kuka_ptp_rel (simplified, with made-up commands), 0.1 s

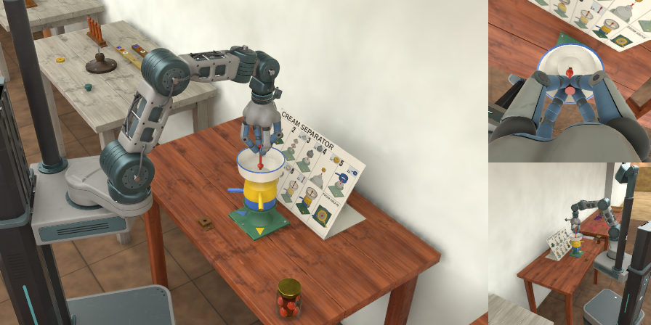R joints 50 -69 21 87 0 72 108, 555 7 276, 0 0 -100, 3 -100 0, 11, tips 0 -13 157, 14 0 157, 0 16 157, -15 0 157. Torso joints 554. Base. Camera 197 -1358 1216, 18 80 -58, 98 -22 0

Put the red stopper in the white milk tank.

PTP_REL {A1 -0.07, A2 0.03, A3 0.14, A4 0.04, A5 0.01, A6 -0.17, A7 0.03}
GRIP(0.0)
